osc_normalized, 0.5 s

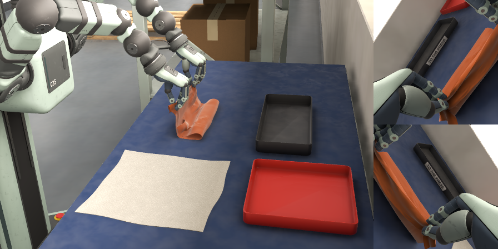R 530 -87 85, 1 0 -100, 99 12 1, 0, tips 13 28 105, 18 37 104, 6 36 104, -10 38 102. L 537 79 84, 0 0 -100, -99 17 0, 0, tips 12 -30 105, 18 -40 105, 3 -37 105, -11 -38 102. Base. Camera 858 -1255 606, -23 87 -43, 97 23 -4

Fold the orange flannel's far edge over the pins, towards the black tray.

[0.457, -0.016, -0.089, 0.000, 0.000, 0.000, 1.00, 0.000, 0.000, 0.000, 0.000, 0.000, 0.000, 0.000, 0.000, 0.000, 0.000, 0.000, 0.000, 0.465, -0.023, -0.095, -0.004, -0.005, -0.001, 1.00, 0.000, 0.000, 0.000, 0.000, 0.000, 0.000, 0.000, 0.000, 0.000, 0.000, 0.000, 0.000, 0.000, 0.000, 0.000]
